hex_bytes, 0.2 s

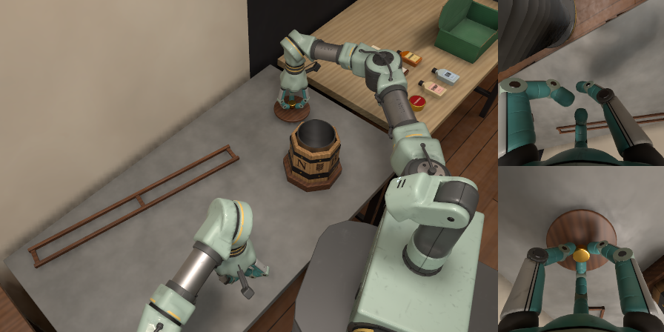R 110 1093 1090, 0 100 0, 3 0 -100, 22, tips 0 -18 146, 17 10 146, -17 10 146. L -60 943 410, 0 100 0, -64 0 -77, 10, tips 0 0 146, 17 -9 108, -17 -10 108. Base. Camera 1131, -3 80 60, 100 3 0

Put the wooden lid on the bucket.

8008046EE800800800F31800800800800800800800800800800800800800800800EDF800800800800800800800800800800800800
